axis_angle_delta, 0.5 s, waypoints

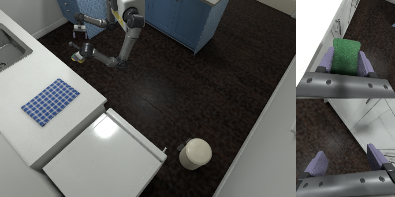R 412 -198 854, 35 51 -79, 94 -15 32, 94. L 513 149 975, 45 -55 -70, -81 -58 -7, 52. Base. Camera 542 1254 2051, -27 -41 -87, -87 49 4

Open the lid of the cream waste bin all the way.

right position: 0.0 0.2 0.0; rotation: 0.12 -0.52 -0.85 0.3
left position: 0.0 0.2 0.0; rotation: 0.98 -0.19 0.05 0.1; gripper: 5.0
base: -3.0 7.9 11.4
